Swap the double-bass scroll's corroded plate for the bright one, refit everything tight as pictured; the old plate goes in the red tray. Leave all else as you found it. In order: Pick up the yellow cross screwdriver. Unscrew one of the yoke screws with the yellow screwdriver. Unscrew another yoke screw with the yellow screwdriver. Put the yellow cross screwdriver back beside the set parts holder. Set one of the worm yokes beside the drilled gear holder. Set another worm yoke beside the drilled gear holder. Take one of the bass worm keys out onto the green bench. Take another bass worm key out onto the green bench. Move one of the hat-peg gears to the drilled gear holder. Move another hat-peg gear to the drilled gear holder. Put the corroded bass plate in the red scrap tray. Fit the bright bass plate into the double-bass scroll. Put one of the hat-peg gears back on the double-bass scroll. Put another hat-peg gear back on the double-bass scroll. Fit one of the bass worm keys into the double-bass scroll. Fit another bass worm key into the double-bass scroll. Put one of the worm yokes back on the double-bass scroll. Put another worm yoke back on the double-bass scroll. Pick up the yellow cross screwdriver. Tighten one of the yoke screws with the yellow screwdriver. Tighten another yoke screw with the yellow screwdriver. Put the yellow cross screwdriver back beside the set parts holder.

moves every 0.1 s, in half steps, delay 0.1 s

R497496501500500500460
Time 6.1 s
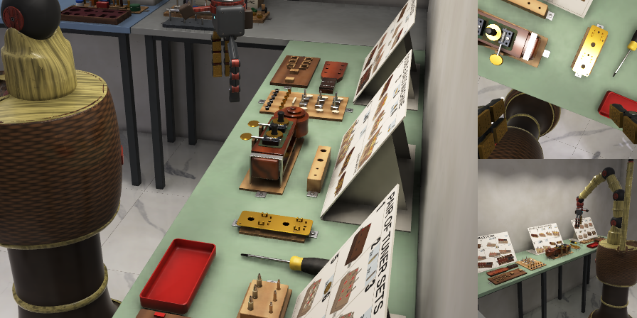C528 R493627556499600500517501401132e415496590

R505502491500502500460
R516510477500506500460
R533522454500512500500
R549530434498516499460
R559538416499518497460
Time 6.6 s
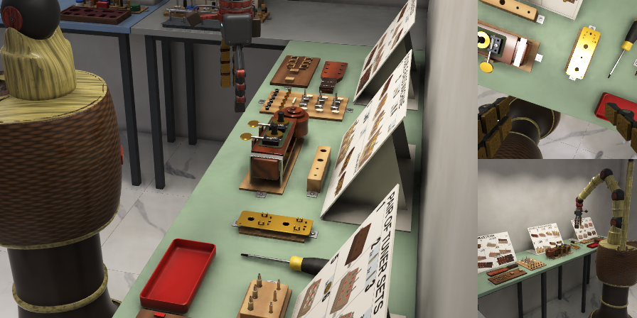C528 R498630550499600501511501401119e420499586

R563542409499520497460
R567544407498522499460
R567544407498522499460
R567542407498522496463
R567542407498522496500
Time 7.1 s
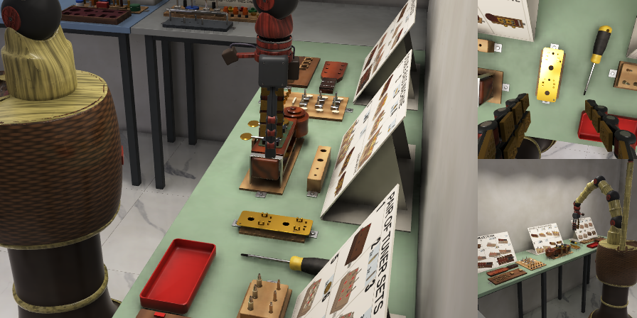C528 R516642525499600502492502400073e439512570

R566542408497522498500
R565546410497522498500
R560554419498520496500
R547564433498516496500
R533576454497512498500
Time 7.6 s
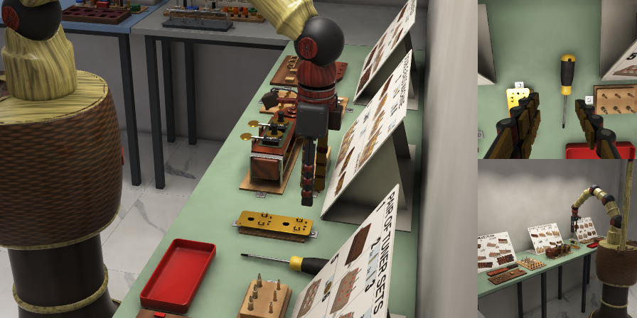C528 R532656501499600501473501404050e455533554

R519586474
R508578491498502496500
R501558498
R498530499
hold
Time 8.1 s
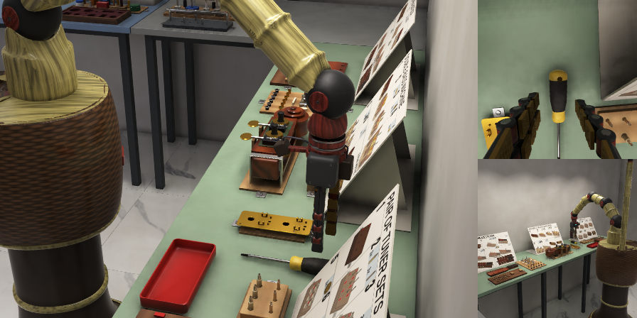C528 R536676496500600500469500405050e463549547

hold
R498496503500500500500
hold
R499500502500500500496
R497512501500502500500
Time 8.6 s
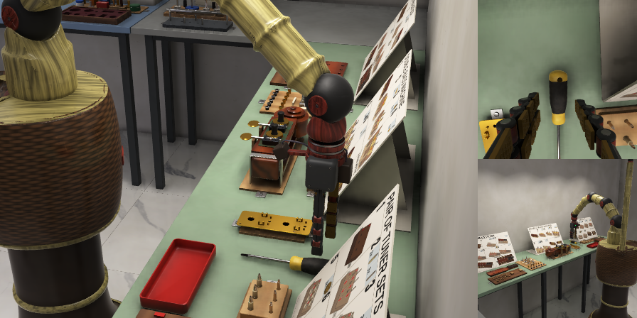C528 R536677496500600500469500405050e463550547

R495528502
R494546503500502500500
R495552502500504500500
R495544502
R495528502
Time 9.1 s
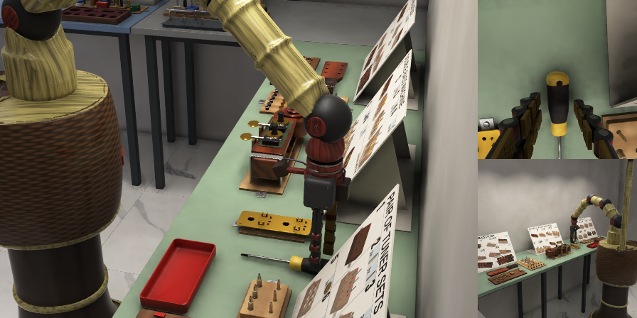C528 R536687496499600501466501406046e465555546

R497514501
R496508502
hold
hold
R499494502498500499480
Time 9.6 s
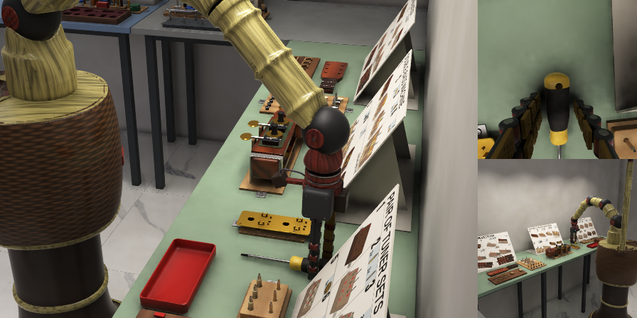C528 R535691496500600501466500406046e466559545

hold
hold
hold
hold
hold
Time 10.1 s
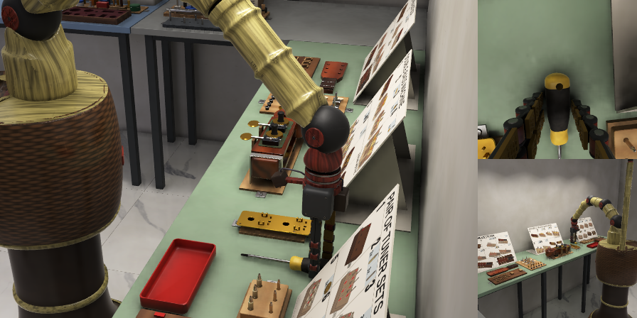C528 R536691496500600500466500406035e466558545

hold
hold
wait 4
R496494502
R496492502
R496492502
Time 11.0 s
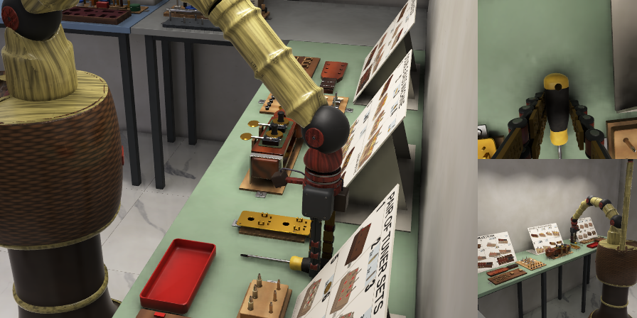C528 R535691496500600500466500406032e466558545

hold
hold
hold
R497476501
R496450502
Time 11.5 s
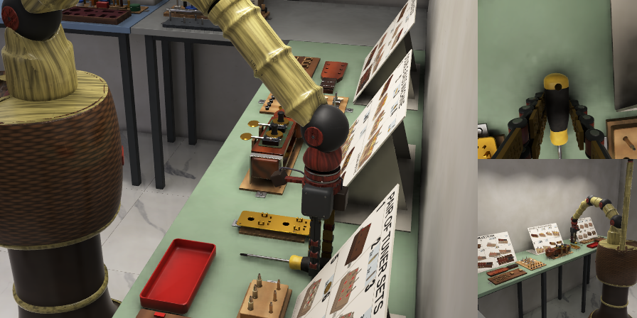C528 R535691496500600500466500406032e466558545

R497416501
R496394502
R497380501
R498380503
R498398512502496501500
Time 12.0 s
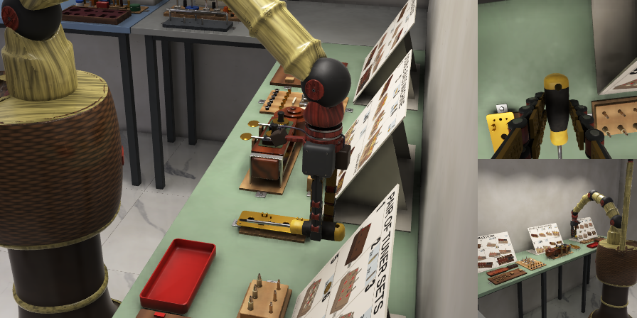C528 R535667496501600499466500406032e461545549

R498420524502490501500
R495446545501480503500
R497464567499472502500
R497480595500460500500
R495486614500450500500
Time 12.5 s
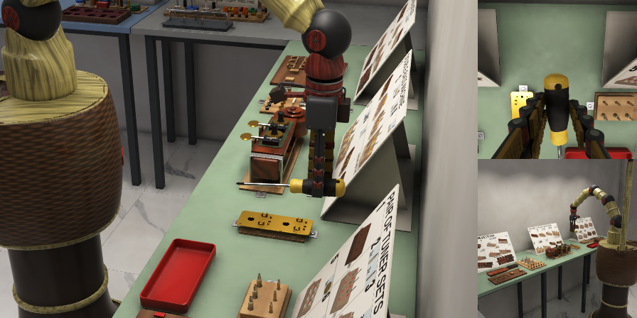C528 R535652507500600499483499402032e456532556

R494490625502444501500
R494490628502444501500
R495492626502444501500
R495492626502444501500
R494490628502442501500
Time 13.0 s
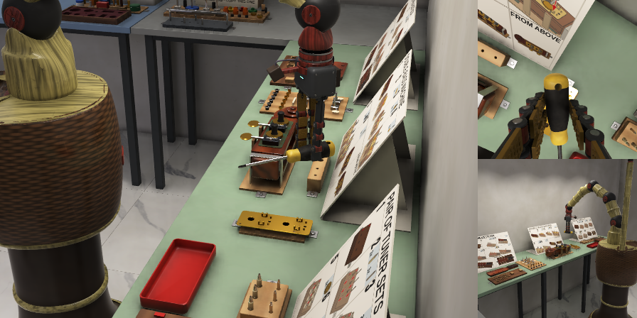C528 R535650540501600499533499406032e454522572

R495490626502442501500
R495490626500444500500
R494492628502444501500
R496490629502444501500
R496490624502444501500
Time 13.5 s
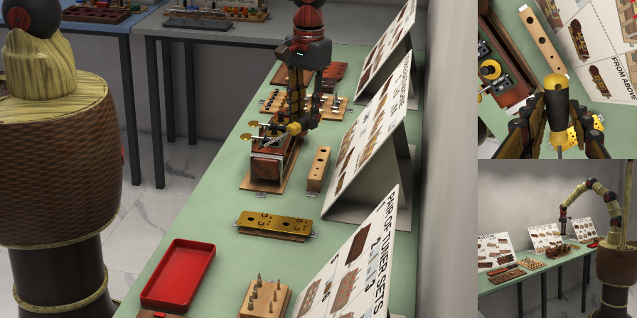C528 R535649573500600500576500435032e452517588

R496490617500448500500
R494492607500454500500
R498492581503464499500
R497494554502476501500
R498496524502488501500
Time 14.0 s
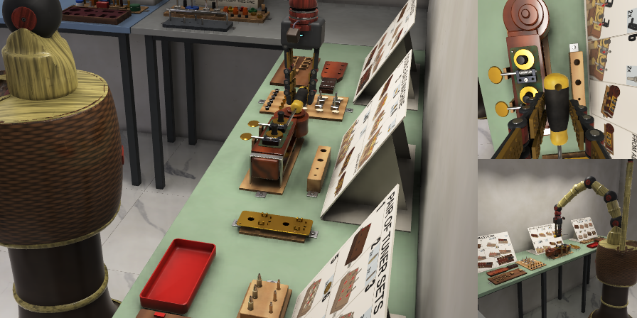C528 R535647600500600500596500471032e450514601

hold
hold
hold
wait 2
R498496499
R499496497
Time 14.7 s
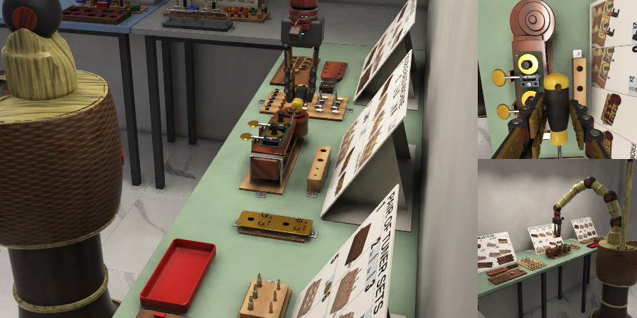C528 R535648602500600500596500474032e450515603

hold
hold
hold
R511500513521500496500
R526506526543500490500
R542510535562500484500
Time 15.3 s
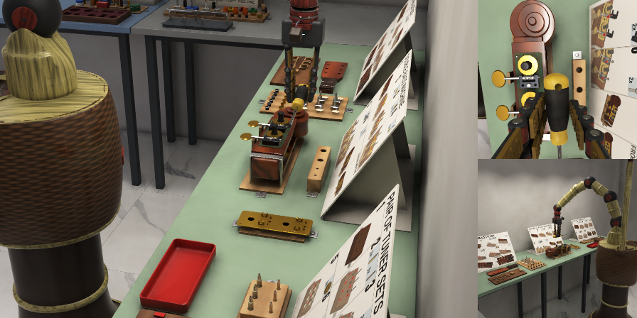C528 R536648603501600505596500474032e451515601

R550510542573498481500
R555508545578498480500
R554506542576500479500
R542512528563502483500
R525518512545502486500
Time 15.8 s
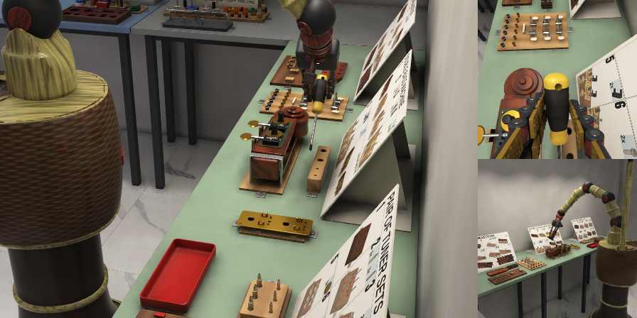C528 R549651614515578561597501475032e461528587

R509522496523502492500
R497522485
R492508477487500502500
R490494473468500507500
R487476465446500513500
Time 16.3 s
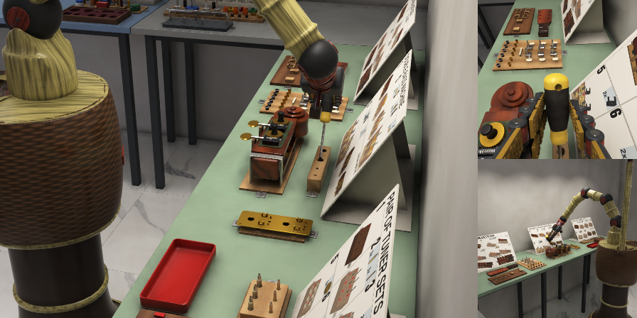C528 R553657612519565574597501474032e466538581

R484466454430500518500
R485464445420500519500
R485470441420500519505
R489478446431500516500
R492484457445500512490
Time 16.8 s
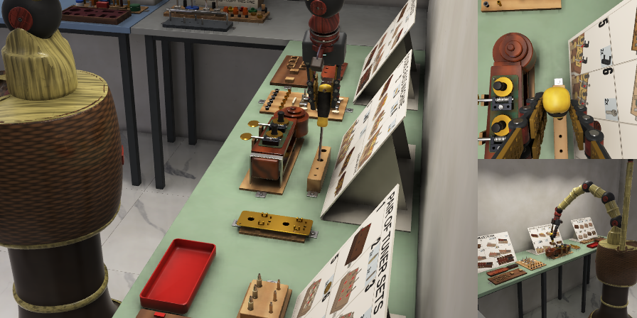C528 R549651599506596526597500474031e459522593

R496490475466500508500
hold
hold
R497496498
R497496498
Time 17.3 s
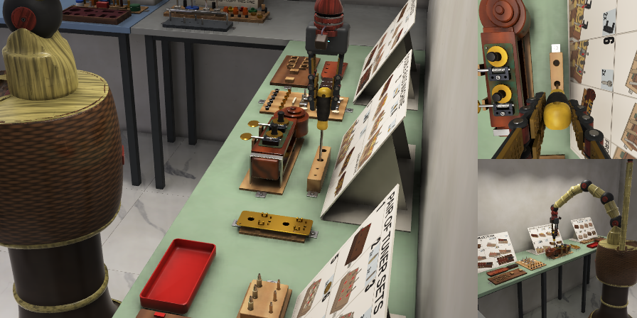C528 R548649594500600501597500474031e459522599

hold
hold
R497482498
R497470498
R497462498
R497468498
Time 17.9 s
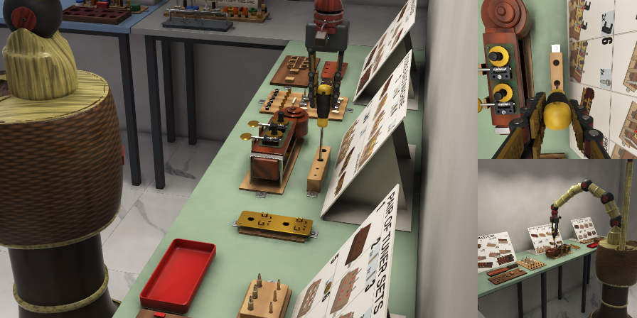C528 R548646594500600501597500474031e458520599

R498480499
hold
hold
hold
R497474501
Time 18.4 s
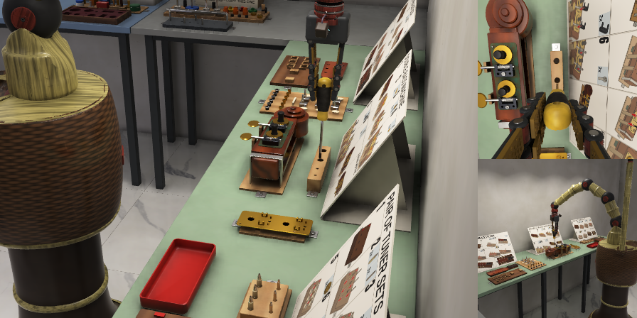C528 R548643593500600500597500474031e457519599

R497450501500502500500
R496422502500506500500
R494412503500512500500
R491418504500532500500
R487438506500556500500
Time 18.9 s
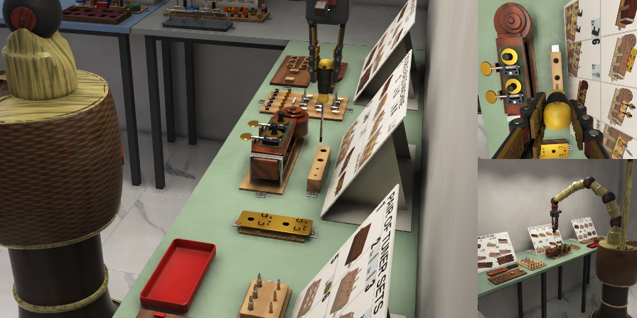C528 R548629594500600500595500470031e452514599

R483460509500582500500
R480474511502602501500
R477486512502610501500
R477492512501612498500
R477498512500614500500
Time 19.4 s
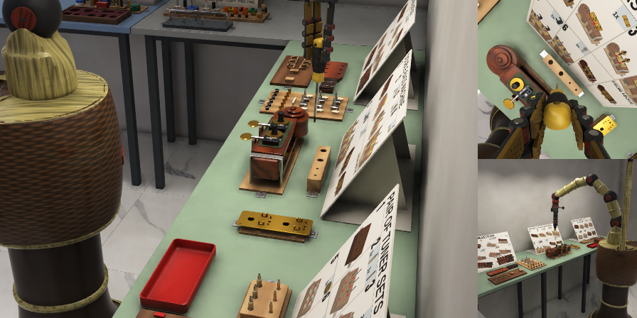C528 R544620596500600500548500412031e446509600

R475498511502614501500
R477498512502612501500
R477496512501612498500
R477498512500614500500
R477496512500614500500
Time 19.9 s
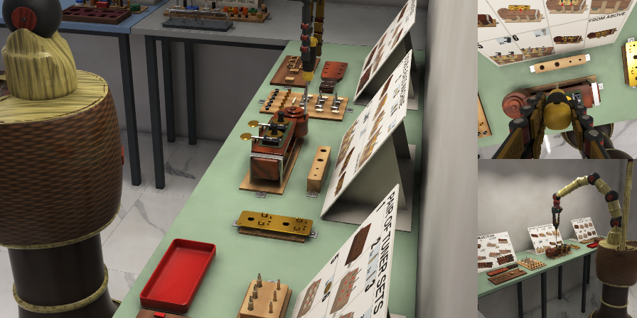C528 R538620599500600500450500414031e442506602

R477500512502614501500
R477498512501614498500
R477498512500614500500
R477496512500614500500
R478496511503614499500
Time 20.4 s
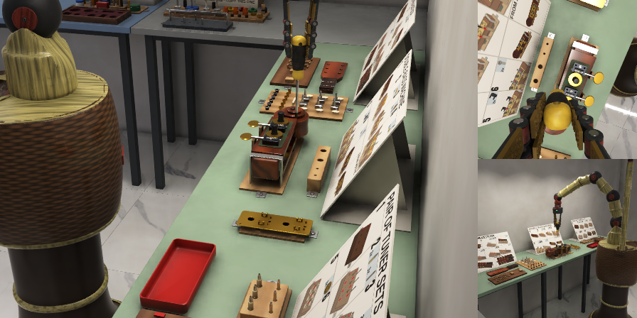C528 R533621603500600499400500500031e438504603

R478498511501612498500
R475498511500610500500
R477498512500602500500
R480502511502580501500
R480508511502556501500
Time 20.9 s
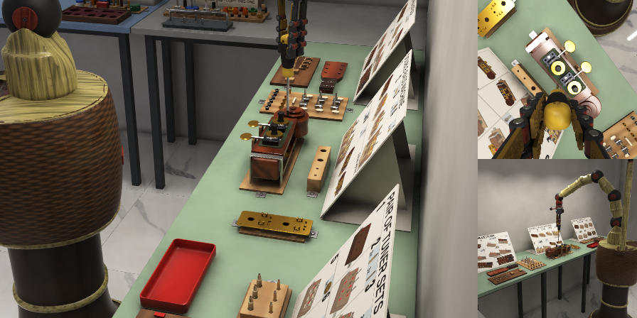C528 R527621606500600500446500584031e433502604

R478514511500530500500
R475520511500512500500
R482514508
hold
hold
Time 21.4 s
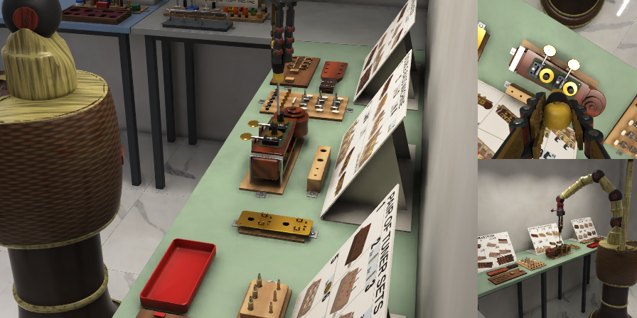C528 R522625609499600500471500596031e432502605

hold
R497504501
R497512501
R497514501
R498510499
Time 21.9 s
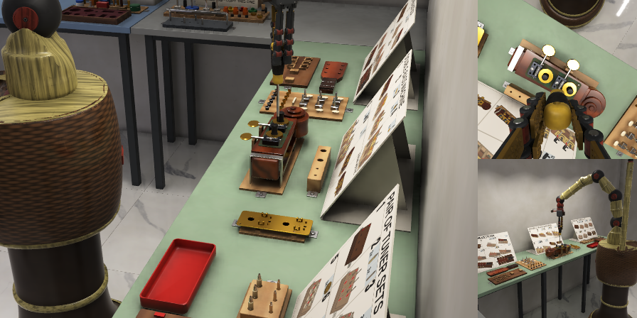C528 R522627610499600500471500596031e432503606

R498508499
R497506498501494498500
R497504498501454498500
R497504498500412500500
R498504499500390500500
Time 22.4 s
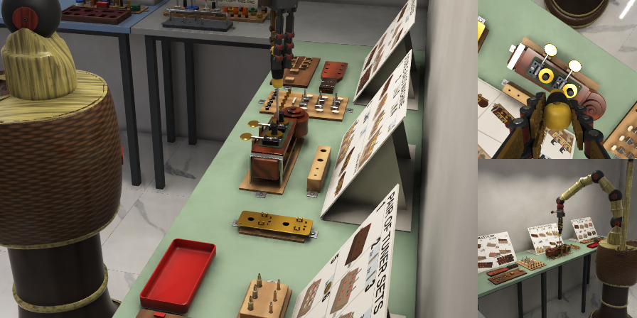C528 R522628610500600500459500591031e433503606

R498504499500386500500
R498504499500386500500
R497504498500386500500
R497504498500386500500
R497502498500386500500
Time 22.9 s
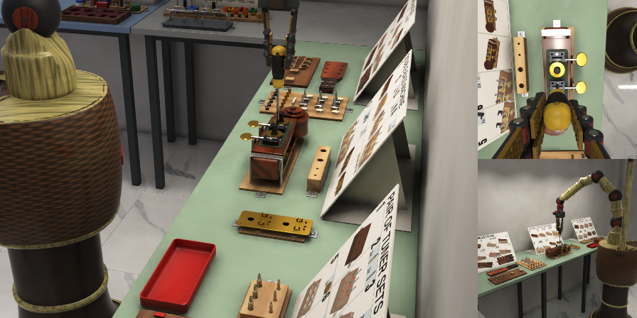C528 R522629610500600499401500513031e433503606

R497502498500386500500
R497502498500386500500
R497502498500386500500
R498502499500386500500
R498502499500386500500
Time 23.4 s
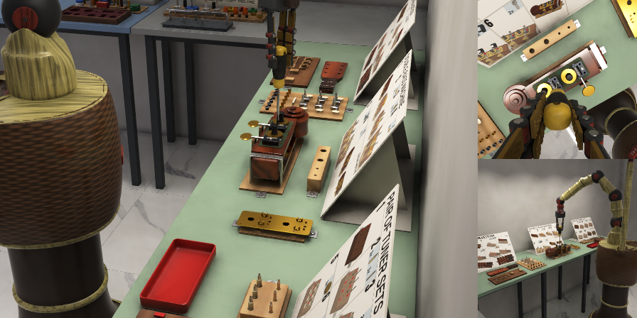C528 R522629610501600499438500421031e433503606

R498502499500386500500
R497502498500386500500
R497502498500386500500
R498502499500386500500
R498502499500386500500
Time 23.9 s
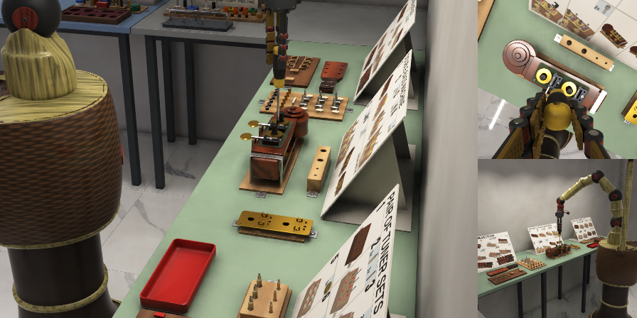C528 R522629609501600500536500407031e433503605

R497504501500386500500
R496504500498386499500
R496504500498386499500
R497504498500386500500
R497504498500386500500
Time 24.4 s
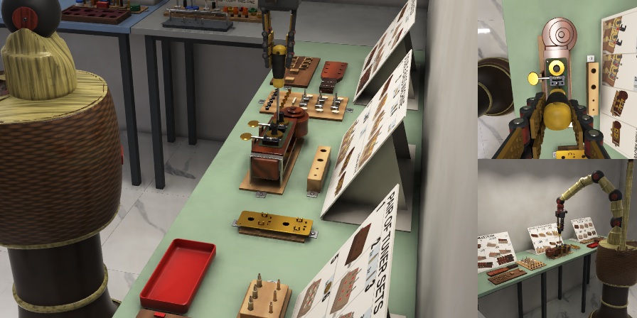C528 R522629610500600500599500483031e433503605

R497504498500386500500
R496504500500386500500
R496504500500386500500
R496504500501386498500
R496504500501394498500
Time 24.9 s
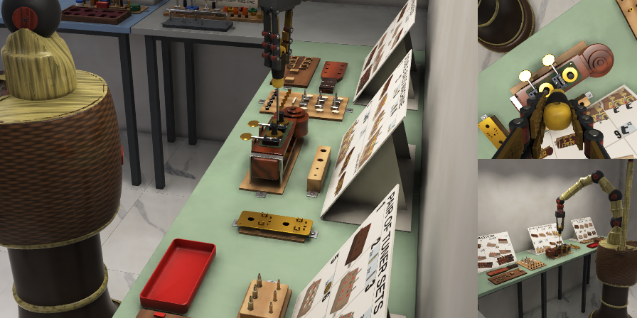C528 R522629609499600501565500576031e433503605

R498504499500432500500
R498504499500472500500
hold
hold
R496494500
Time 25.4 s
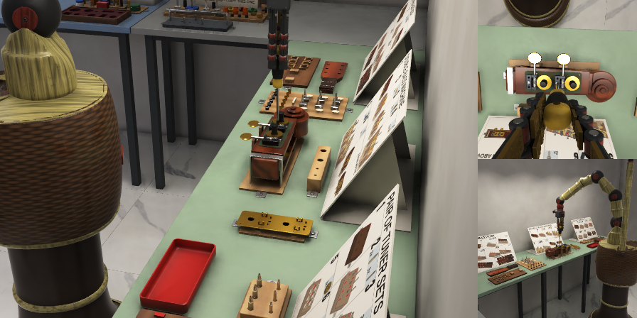C528 R522629609499600500519500598031e434504605

R497486498501508498500
R498486499500548500500
R498490499502592501500
R498496499502612501500
R498496499500616500500
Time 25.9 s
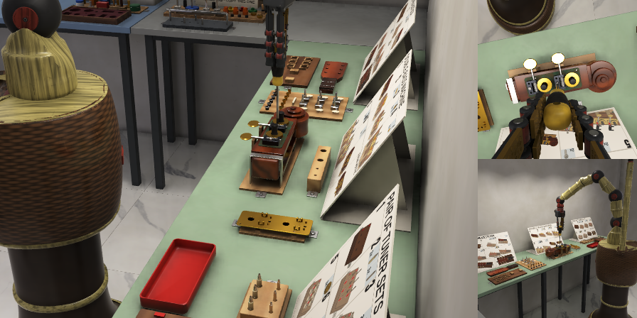C528 R522627610499600501550500586031e433503605

R497496498500616500500
R497496498500616500500
R498496499500616500500
R498496499500616500500
R498496499500618500500
